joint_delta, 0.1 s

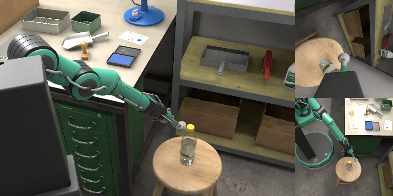R joints 69 40 86 14 -85 4 -14, 262 -579 572, 17 -62 -77, 42 -66 62, 40. Torso joints 558. Camera -623 -161 1571, 72 -22 -66, -29 -96 0

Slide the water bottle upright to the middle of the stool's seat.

R493345526631503483478500
